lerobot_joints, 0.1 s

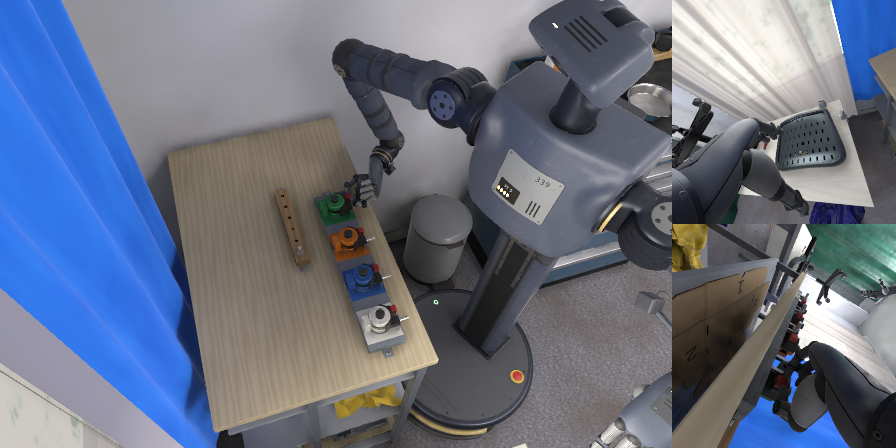R joints 11 79 -118 99 75 93 -107, 196 -421 48, 93 -31 -19, 32 95 2, 4, tips 17 33 106, 18 60 108, 7 45 63, -10 43 56, -22 42 51. L joints 78 96 -47 134 90 -83 39, 379 360 407, 0 0 -100, -100 0 0, 96, tips 15 12 123, 21 -106 124, 4 -106 125, -13 -107 122, -28 -104 102. Torso joints 855. Base. Camera 809 235 1199, -38 -43 -82, -75 66 0
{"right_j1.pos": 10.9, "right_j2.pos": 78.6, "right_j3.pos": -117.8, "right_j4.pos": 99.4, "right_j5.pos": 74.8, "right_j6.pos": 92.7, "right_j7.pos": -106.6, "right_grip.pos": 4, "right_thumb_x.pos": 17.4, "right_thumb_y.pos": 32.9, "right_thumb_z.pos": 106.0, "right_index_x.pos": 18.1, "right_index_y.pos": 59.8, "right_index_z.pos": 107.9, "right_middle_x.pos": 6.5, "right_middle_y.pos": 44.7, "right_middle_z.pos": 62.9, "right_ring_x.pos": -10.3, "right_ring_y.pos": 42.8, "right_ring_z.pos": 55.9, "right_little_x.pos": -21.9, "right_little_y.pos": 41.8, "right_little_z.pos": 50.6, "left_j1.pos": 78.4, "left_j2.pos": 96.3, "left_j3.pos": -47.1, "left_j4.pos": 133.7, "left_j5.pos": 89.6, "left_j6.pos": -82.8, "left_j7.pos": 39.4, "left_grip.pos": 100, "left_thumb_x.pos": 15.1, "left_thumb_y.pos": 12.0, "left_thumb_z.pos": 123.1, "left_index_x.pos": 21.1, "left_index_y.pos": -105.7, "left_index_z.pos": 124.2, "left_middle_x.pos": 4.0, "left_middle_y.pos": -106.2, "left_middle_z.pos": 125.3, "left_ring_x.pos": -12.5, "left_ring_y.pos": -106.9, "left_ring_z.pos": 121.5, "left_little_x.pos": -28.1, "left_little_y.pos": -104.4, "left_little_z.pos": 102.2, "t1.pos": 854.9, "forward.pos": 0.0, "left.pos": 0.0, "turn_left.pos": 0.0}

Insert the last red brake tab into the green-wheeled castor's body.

{"right_j1.pos": 12.5, "right_j2.pos": 80.0, "right_j3.pos": -117.6, "right_j4.pos": 96.7, "right_j5.pos": 69.4, "right_j6.pos": 90.0, "right_j7.pos": -103.0, "right_grip.pos": 1, "right_thumb_x.pos": 17.0, "right_thumb_y.pos": 36.9, "right_thumb_z.pos": 104.0, "right_index_x.pos": 19.2, "right_index_y.pos": 53.3, "right_index_z.pos": 104.5, "right_middle_x.pos": 6.5, "right_middle_y.pos": 44.2, "right_middle_z.pos": 63.6, "right_ring_x.pos": -10.6, "right_ring_y.pos": 42.4, "right_ring_z.pos": 55.6, "right_little_x.pos": -21.5, "right_little_y.pos": 41.8, "right_little_z.pos": 50.5, "left_j1.pos": 78.3, "left_j2.pos": 96.0, "left_j3.pos": -47.1, "left_j4.pos": 133.5, "left_j5.pos": 89.4, "left_j6.pos": -82.9, "left_j7.pos": 39.4, "left_grip.pos": 100, "left_thumb_x.pos": 15.1, "left_thumb_y.pos": 12.0, "left_thumb_z.pos": 123.1, "left_index_x.pos": 21.1, "left_index_y.pos": -105.7, "left_index_z.pos": 124.2, "left_middle_x.pos": 4.0, "left_middle_y.pos": -106.2, "left_middle_z.pos": 125.3, "left_ring_x.pos": -12.5, "left_ring_y.pos": -106.9, "left_ring_z.pos": 121.5, "left_little_x.pos": -28.1, "left_little_y.pos": -104.4, "left_little_z.pos": 102.2, "t1.pos": 854.9, "forward.pos": 0.1, "left.pos": 0.0, "turn_left.pos": 0.0}
